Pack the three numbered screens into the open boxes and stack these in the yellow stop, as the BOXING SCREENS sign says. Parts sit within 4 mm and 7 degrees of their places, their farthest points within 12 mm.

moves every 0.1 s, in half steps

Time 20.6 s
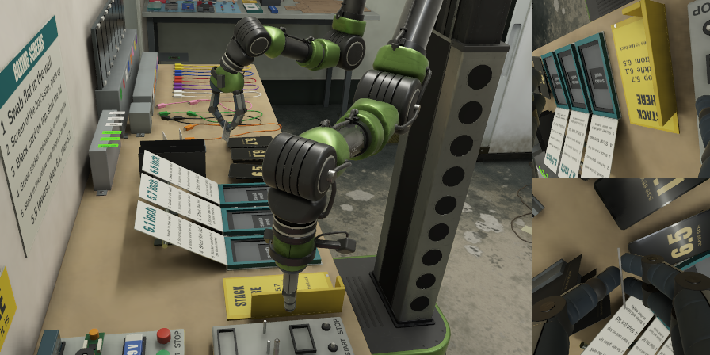C530 R483636558504598479594489468000t500493645i512507646m488507646e562600618 L521630415514577563483564425126t500575645i512426647m488426647e561581467

R566510387426568474500
R557516382429572471500
R550520375433574470500
R544524373437576465500
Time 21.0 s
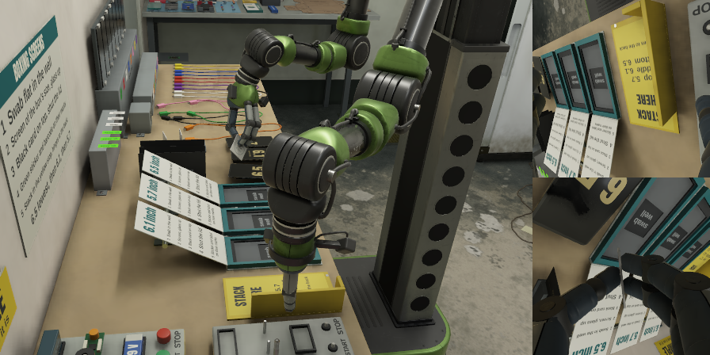C530 R494639536501579438570455444000t500493645i512507646m488507646e567600620 L521630415514577563483564425126t500575645i512426647m488426647e561581467

R542524369441578461500
R541526367445580456500
R539526366449580455500
R539526366455582452500
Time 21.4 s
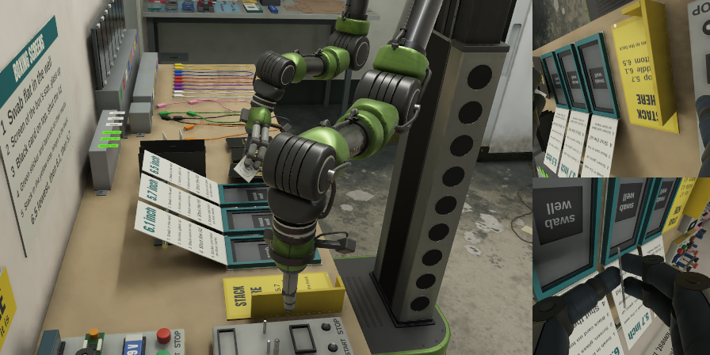C530 R500642514486559421529426440000t500493645i512507646m488507646e566600618 L521630415514577563483564425126t500575645i512426647m488426647e561581467

R539524366459582450500
R542522366466582448500
R541522367470582446500
R538520370474580448500
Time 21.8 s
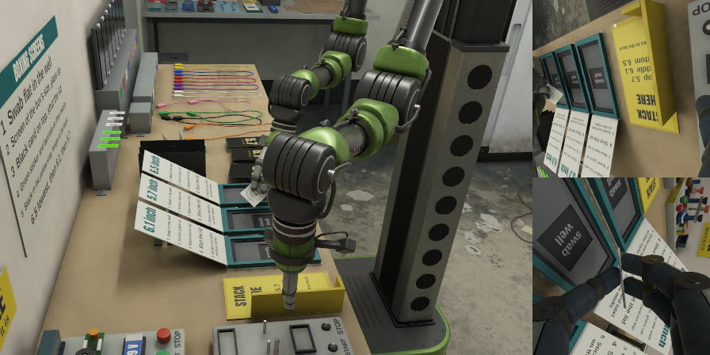C530 R506646493465551421481414453000t500493645i512507646m488507646e563598607 L521630415514577562483564425126t500575645i512426647m488426647e561581468

R537520375479576446500
R535516383484572448500
R531514393487566451500
R529512408492558458500
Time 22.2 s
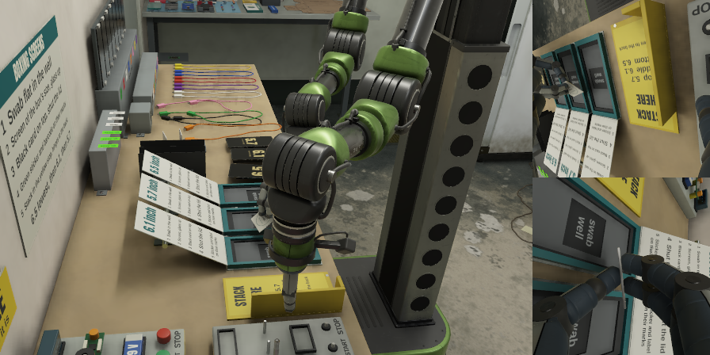C530 R511649474451557434443422475000t500493645i512507646m488507646e559592590 L521630415514577563483564425126t500575645i512426647m488426647e561581468

R524510422494550462500
R521506438497538470500
R515502457499528477500
R510500474499516486500
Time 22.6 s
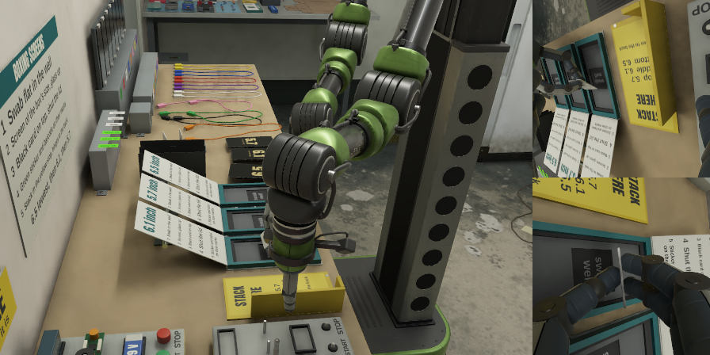C530 R514651464447564444427432491000t500493645i512507646m488507646e557584576 L521630415514577563483564425126t500575645i512426647m488426647e561581468

hold
hold
R501498501
hold
R501498501500500500500
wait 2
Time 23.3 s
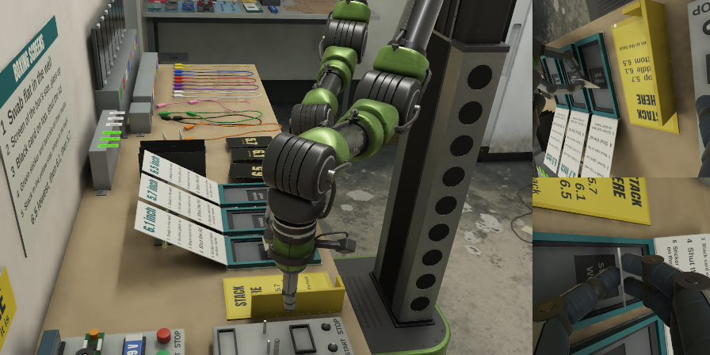C530 R515651463448565445426434492000t500493645i512507646m488507646e556582573 L521630415514577563483564425126t500575645i512426647m488426647e561581468

R500504503
R499510501501500499500
R494520500
R493524499
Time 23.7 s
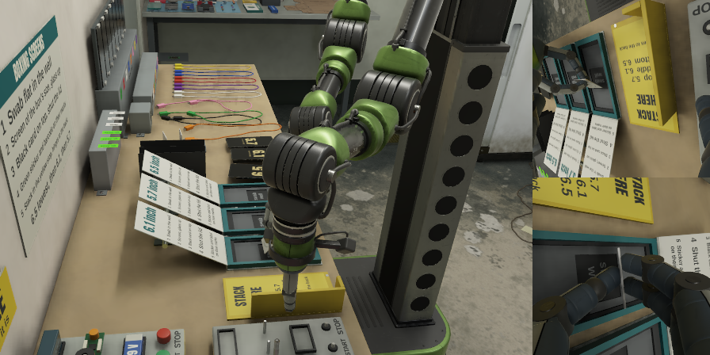C530 R514653463448566445425434492000t500493645i512507646m488507646e556581572 L521630415514577563483564425126t500575645i512426647m488426647e561581468

R492524500501500499500
R496518502
hold
hold
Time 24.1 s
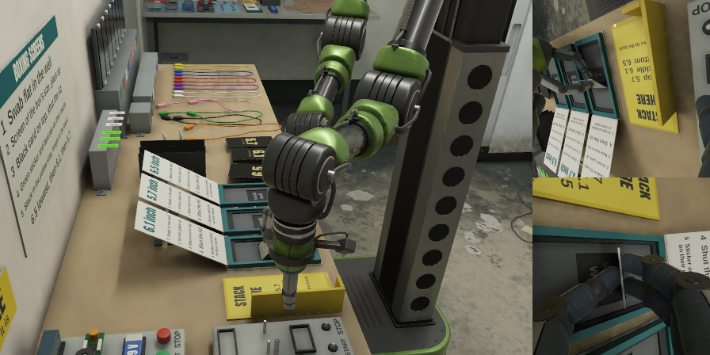C530 R513656463449566446425435492000t500493645i512507646m488507646e554579570 L521630415514577563483564425126t500575645i512426647m488426647e561581468

hold
hold
Rt500504499i500497499m500496499
Rt500501500i500499500m500499500
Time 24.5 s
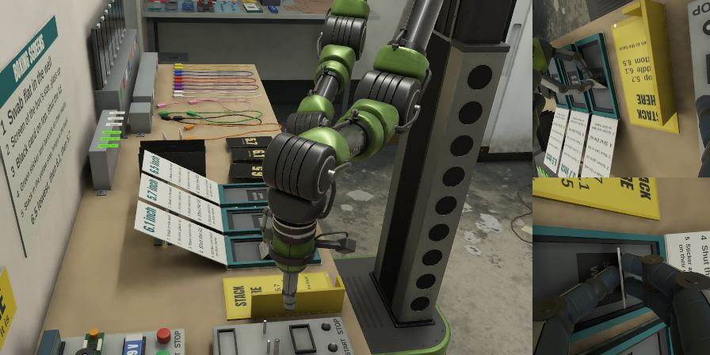C530 R513656463449566446425435491000t500492645i512507646m488507647e554579569 L521630415514577563483564425126t500575645i512426647m488426647e561581468

Rt500499500i500502500m500501500
Rt500497500i500503500m500503500
Rt500496499i500504499m500504499
Rt500495500i500505500m500505500
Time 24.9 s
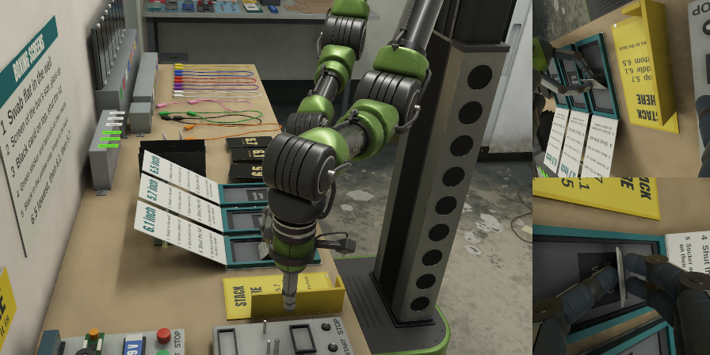C530 R513656463449566446425435491004t500489645i512510646m488510646e554579569 L521630415514577563483564425126t500575645i512426647m488426647e561581468

Rt500496500
Rm500503500
Rt500498500
Ri500501500
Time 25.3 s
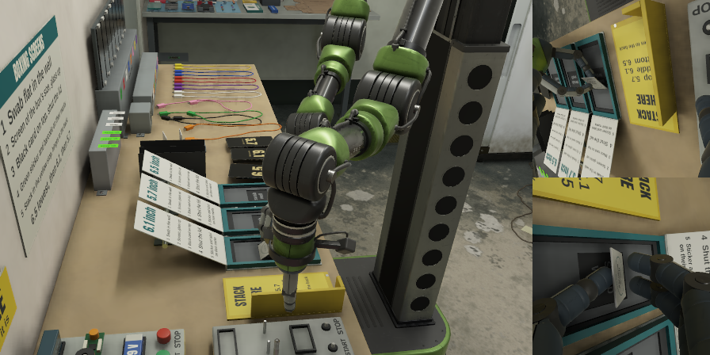C530 R513656463449566446425435491012t500485645i512514646m488514646e554579569 L521630415514577563483564425126t500575645i512426647m488426647e561581468

hold
R503496503500500497500
R510496504501500493500
R514496505502500486500
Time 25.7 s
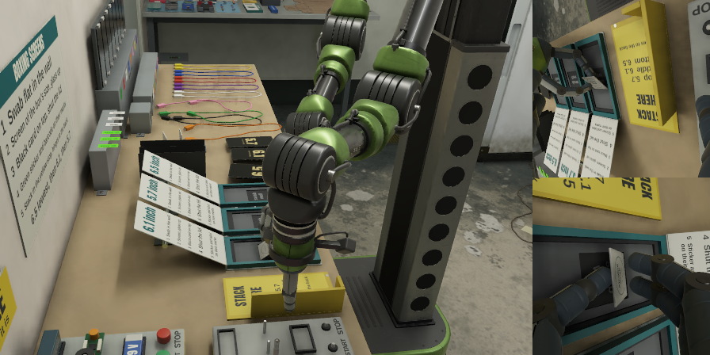C530 R513656463449567446424436491013t500484645i512514646m488514646e554579570 L521630415514577563483564425126t500575645i512426647m488426647e561581468

R522494506502500480500
R523486504503500476500
R523472507502500477500
R516454512502496483500
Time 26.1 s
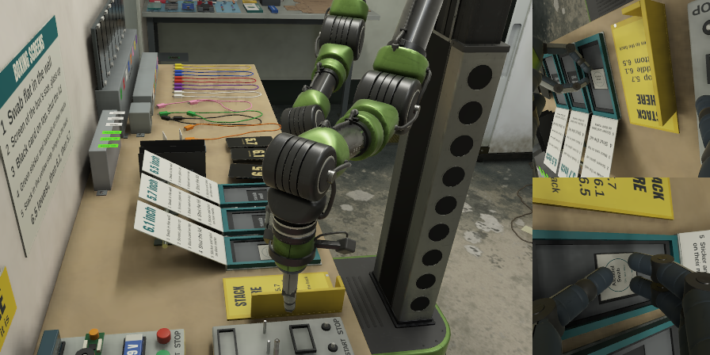C530 R517654463459574447416446490013t500484645i512514646m488514646e553579570 L521630415514577563483564425126t500575645i512426647m488426647e561581468

R507448525498490493500
R497456545493478507500
R488470567488468522500
R481482585486458533500
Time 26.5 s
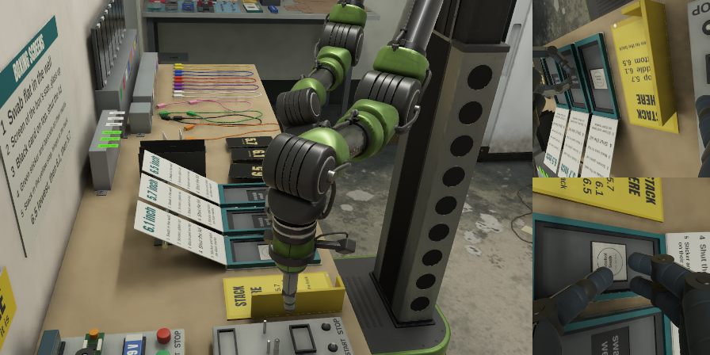C530 R517648469463572442418444484013t500484645i512514646m488514646e555586579 L521630415514577563483564425126t500575645i512426647m488426647e561581468

R474486601485450543500
R471486614484442550500
R469486625486436557500
R466484634489432563500
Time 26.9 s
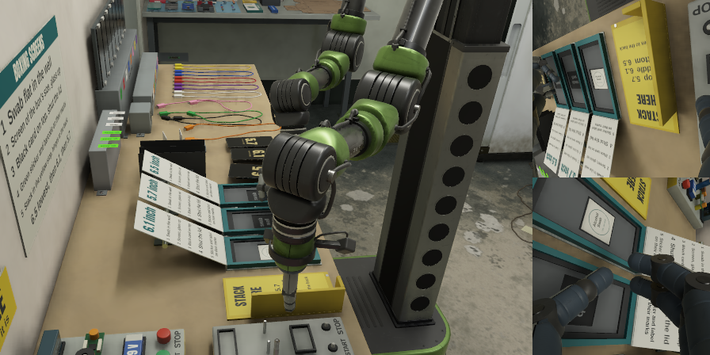C530 R511645487468555423447422467013t500484645i512514646m488514646e559595599 L521630415514577563483564425126t500575645i512426647m488426647e561581468

R464484639494428567500
R461482645500424569500
R460482647504422571500
R460482647511422572500
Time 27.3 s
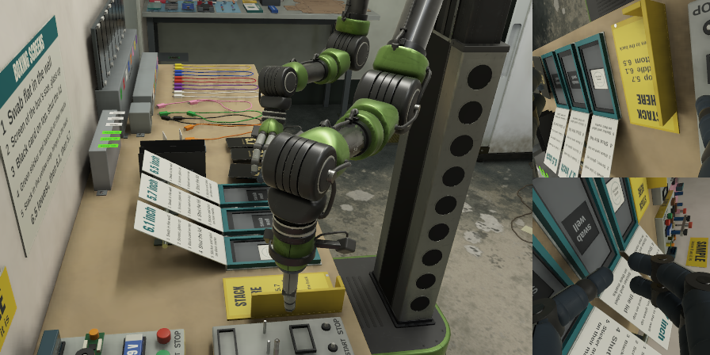C530 R505643507481545413489411457013t500484645i512514646m488514646e566600617 L521630415514577563483564425126t500575645i512426647m488426647e561581467

R461480645517422571500
R461480645522424571500
R461478645529424569500
R460478644535426569500
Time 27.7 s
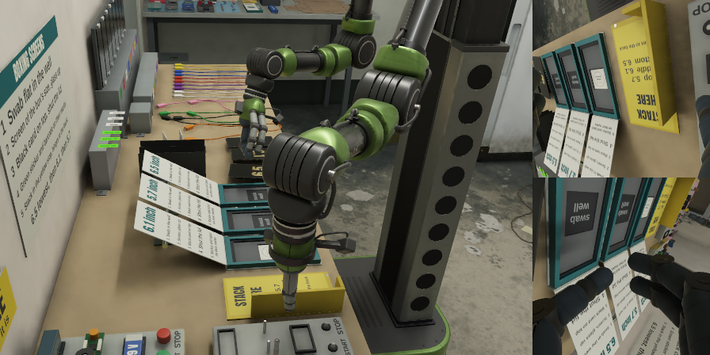C530 R499640529501550413541421455013t500484645i512514646m488514646e572601626 L521630415514577563483564425126t500575645i512426647m488426647e561581467

R454478639540428566500
R446484632547430564500
R433488617552430562500
R416496602557432559500
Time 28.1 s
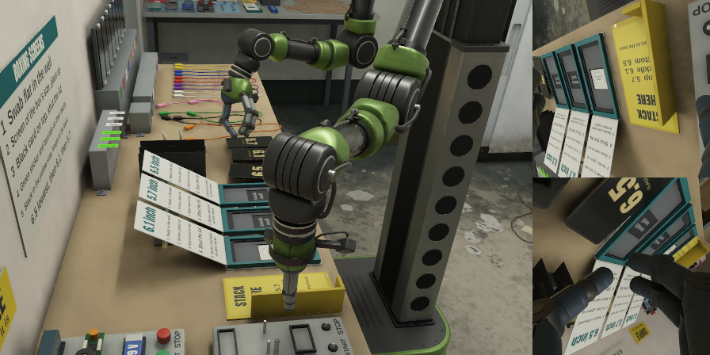C530 R489637553511573433585458467013t500484645i512514646m488514646e573601627 L521630415514577563483564425126t500575645i512426647m488426647e560581467

R402500589563434556500
R392506578565438553500
R391508571566442549500
R392510564568444544500
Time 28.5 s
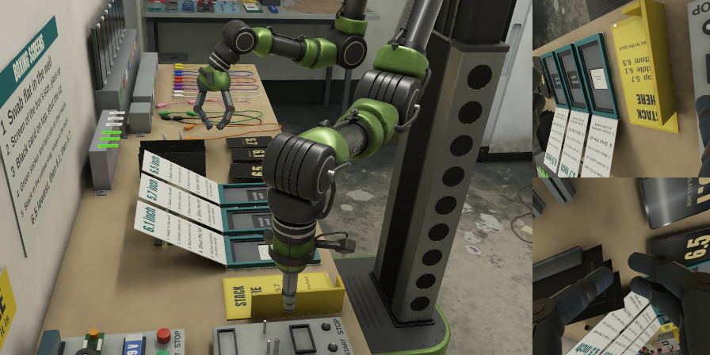C530 R472639565504594465599492491013t500484645i512514646m488514646e565600622 L521630415514577563483564425126t500575645i512426647m488426647e560581467

R398510559567450539500
R407510553563456535500
R417510544557462529500
R428508538551468524500
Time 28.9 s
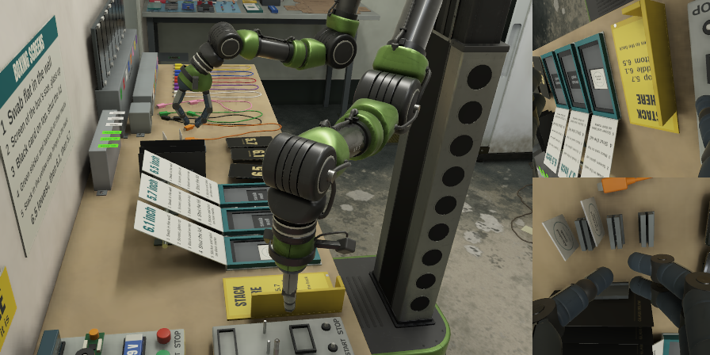C530 R458641573492599494599509514013t500484645i512514646m488514646e556599618 L521630415514577563483564425126t500575645i512426647m488426647e561581467

R445506531542476519500
R460504523531484514500
R478502515519490509500
R489500509
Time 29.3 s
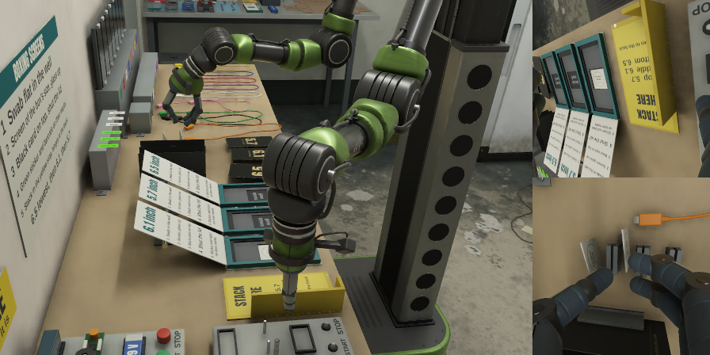C530 R450642577483598512595514527013t500484645i512514646m488514646e552598616 L521630415514577563483564425126t500575645i512426647m488426647e561581468

hold
R500500503
hold
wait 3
R502512504
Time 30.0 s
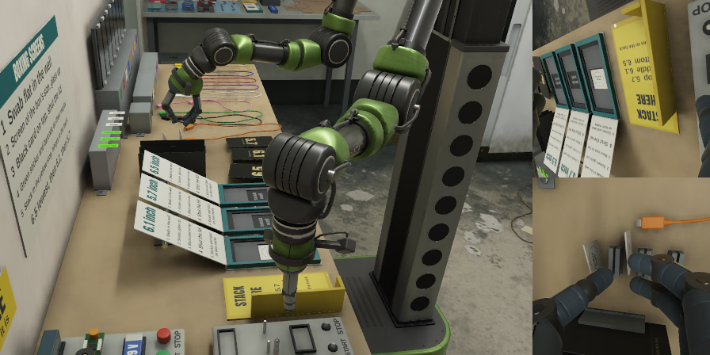C530 R449642578482597514595514528013t500484645i512514646m488514646e552598616 L521630415514577563483564425126t500575645i512426647m488426647e561581467

R502526507
R502540510499502501500
R501548511
R501546511
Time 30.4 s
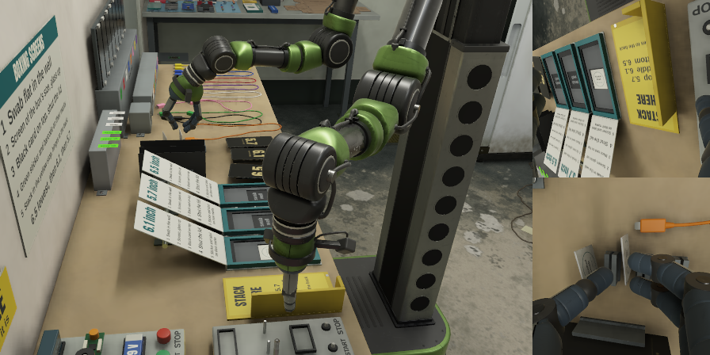C530 R449648579481597513595514527013t500484645i512514646m488514646e553598616 L521630415514577563483564425126t500575645i512426647m488426647e561581467

R501538511
R500528508
R500518506
R502510504
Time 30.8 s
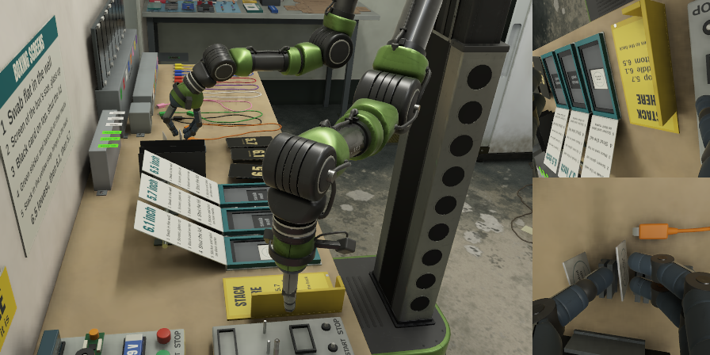C530 R449653580481597513595515527013t500484645i512514646m488514646e553598617 L521630415514577563483564425126t500575645i512426647m488426647e561581467

hold
hold
hold
Rt500503500i500496500m500496500
Rt500504500
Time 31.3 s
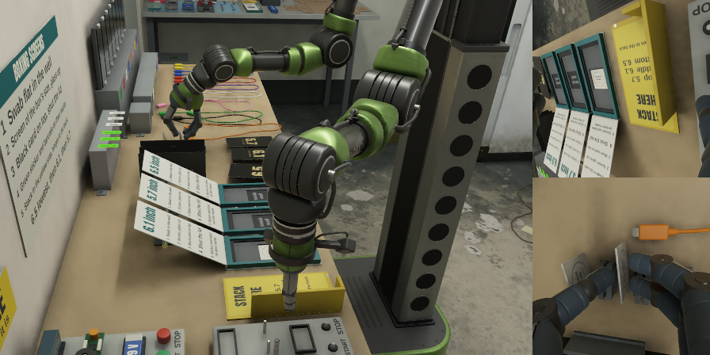C530 R449653580481597513595515527010t500486645i512513646m488513646e553598617 L521630415514577563483564425126t500575645i512426647m488426647e561581467

Ri500495500m500496500
Rt500504500i500495500m500495500
Rt500504500i500495500
Rt500504500i500495500m500495500
